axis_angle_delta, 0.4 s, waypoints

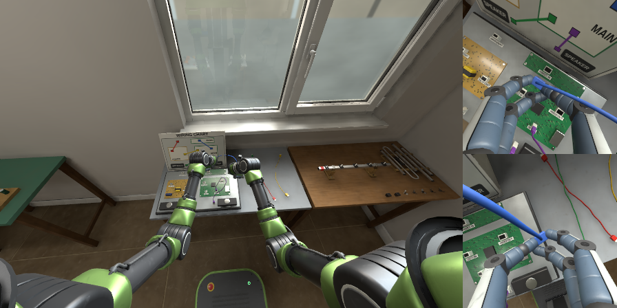R 628 -82 901, 33 -13 -94, -29 -96 3, 0, tips 0 -11 143, 12 16 147, -12 -5 140. L 700 101 894, 32 24 -92, 47 -88 -6, 0, tips 0 9 142, 12 -18 148, -12 6 141. Base. Camera 114 -6 1668, 67 -5 -74, -7 -100 0

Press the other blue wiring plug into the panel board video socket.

right position: 1.0 1.2 0.8; rotation: -0.70 -0.24 -0.67 1.5; thumb: 0.0 2.1 -1.1; index: 0.0 -3.3 -1.8; middle: 0.0 -0.9 -0.5
left position: 1.4 -0.1 -4.4; rotation: -0.11 0.86 0.51 1.9; thumb: 0.0 -2.4 -1.5; index: 0.0 3.1 -1.5; middle: 0.0 0.9 -0.5
base: 0.0 0.0 0.0
